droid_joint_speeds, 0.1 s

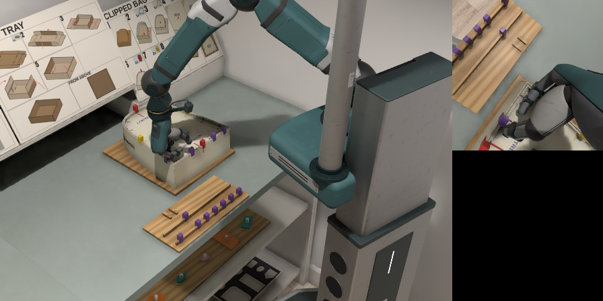R joints -45 44 101 38 -55, 390 299 913, 7 -63 -77, -17 76 -63, 15, tips 21 8 125, 20 38 112, 7 38 59. Torso joints 717. Base. Camera -829 993 1979, 65 -46 -60, -57 -82 1

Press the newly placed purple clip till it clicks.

[-0.05, -0.23, 0.19, 0.06, -0.25, 0.83, 0.000, 0.000, 0.000, 0.000, 0.000, 0.000, 0.000, 0.000, 0.000, 0.002, 0.000, 0.000, 0.00]
